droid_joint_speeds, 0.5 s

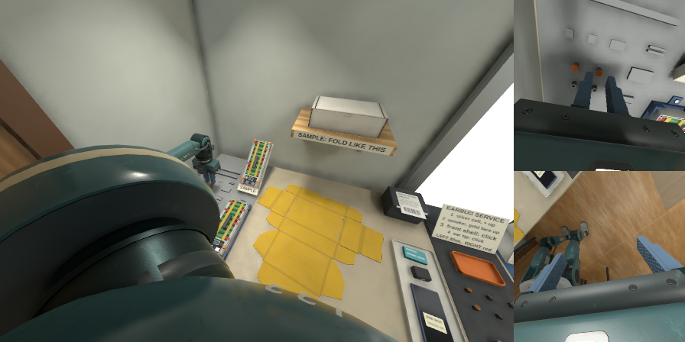R joints 30 107 -6 123 -64 102 -150, 284 -394 400, 0 0 -100, 0 -100 0, 110. L joints -5 60 11 69 -119 84 2, 321 632 45, 0 -1 -100, 43 -90 1, 21. Torso joints 477. Base. Head 47 41. Camera 87 62 611, 51 55 -66, 73 -68 0

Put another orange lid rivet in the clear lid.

[-0.01, 0.00, 0.01, 0.00, 0.00, 0.00, 0.00, 0.00, 0.03, 0.00, -0.02, -0.02, -0.01, 0.00, -0.01, 0.81, 0.000, 0.000, 0.000, 0.000, 0.00, 0.00]
